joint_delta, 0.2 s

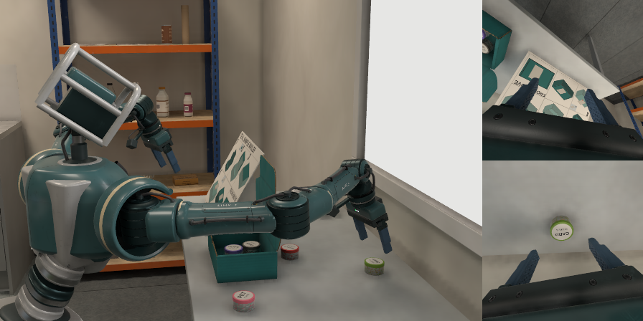R joints 95 51 -88 64 80 -79 33, 622 -432 888, 33 -11 -94, 32 95 0, 91. L joints 112 55 -78 121 -85 96 -120, 418 194 1021, 41 -6 -91, 14 99 0, 85. Torso joints 258. Base. Camera -545 -1191 1414, 66 72 -22, 74 -68 -1

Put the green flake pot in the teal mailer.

R475496499495493524508494 B500500500
